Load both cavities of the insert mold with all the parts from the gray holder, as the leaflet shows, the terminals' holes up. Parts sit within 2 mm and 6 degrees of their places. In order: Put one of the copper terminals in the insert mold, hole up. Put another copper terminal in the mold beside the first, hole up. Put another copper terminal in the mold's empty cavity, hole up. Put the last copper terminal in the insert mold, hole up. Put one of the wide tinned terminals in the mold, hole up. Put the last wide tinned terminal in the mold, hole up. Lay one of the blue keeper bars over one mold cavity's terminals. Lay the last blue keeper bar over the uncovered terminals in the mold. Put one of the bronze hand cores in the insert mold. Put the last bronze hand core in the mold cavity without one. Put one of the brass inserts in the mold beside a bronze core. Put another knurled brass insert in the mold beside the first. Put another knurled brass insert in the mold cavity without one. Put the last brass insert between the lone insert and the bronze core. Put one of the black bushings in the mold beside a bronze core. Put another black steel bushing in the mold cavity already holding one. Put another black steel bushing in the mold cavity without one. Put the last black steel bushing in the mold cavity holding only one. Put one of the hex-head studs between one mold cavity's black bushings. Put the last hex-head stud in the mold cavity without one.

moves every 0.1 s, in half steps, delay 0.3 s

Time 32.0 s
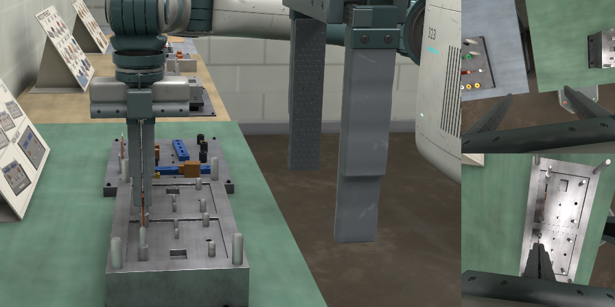C517 R470587468500600500600500510002e481525553 L515543360500600500489500599128e585513331

hold
R502500502
R503502505
R503508505
R502512502
R502516502
R502516502
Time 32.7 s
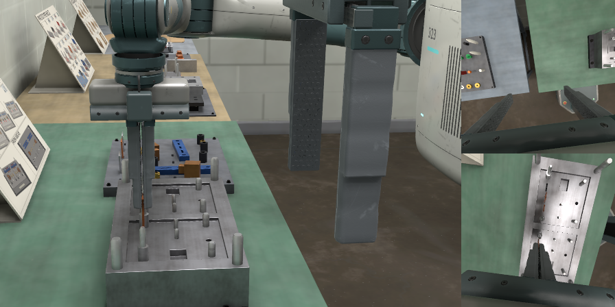C517 R469587469500600500600500510002e481525553 L515543360500600500489500599128e585513331

R502516502e500506500
R502514502
hold
hold
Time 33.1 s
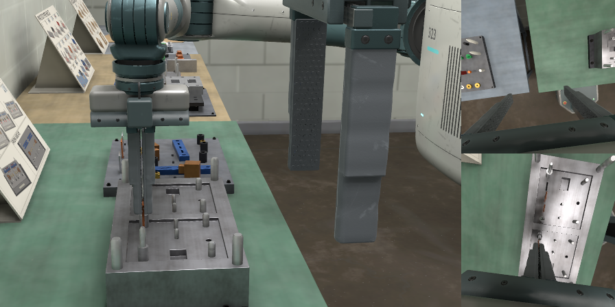C517 R469590469500600500600500510002e481527553 L515543360500600500489500599128e585513331

hold
R502500502
hold
hold
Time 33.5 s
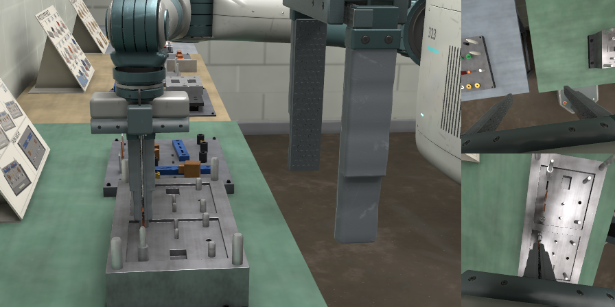C517 R469592469500600500600500510002e481527553 L515543360500600500489500599128e585513331

hold
R502500502500500500510
R502500502500500500506
R502496502
R504484501
R504468501
R504456501
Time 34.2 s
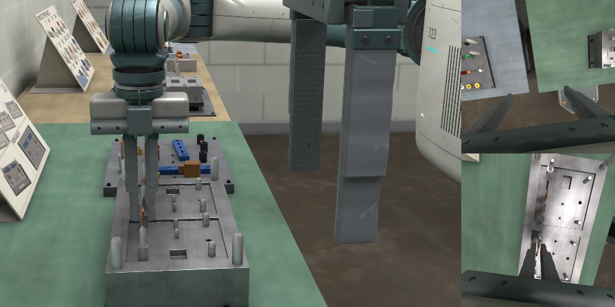C517 R469592469500600500600500510006e481527553 L515543360500600500489500599128e585513331

R502452502
R501462504
R499476512
R497488532
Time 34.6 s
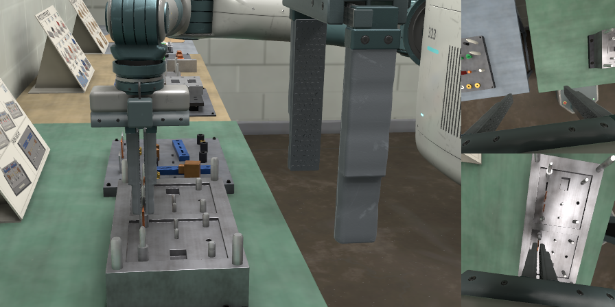C517 R470587469500600500600500510006e481524553 L515543360500600500489500599128e585513331

R491492557
R483496593
R479496618
R477498636
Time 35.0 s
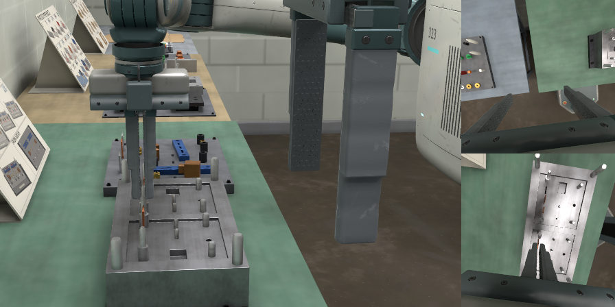C517 R469584471500600500600500510006e481522557 L515543360500600500489500599128e585513331

R476498642
R475498646
R475498646
R475498646
